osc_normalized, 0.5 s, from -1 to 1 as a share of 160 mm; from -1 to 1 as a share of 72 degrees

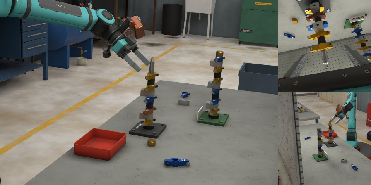R 370 527 255, 73 23 -64, -30 95 0, 105. Camera 1331 -882 615, -55 79 -26, 81 58 5

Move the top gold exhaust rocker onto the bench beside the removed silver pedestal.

[0.189, 0.015, -0.144, 0.000, 0.000, 0.000, -0.92]
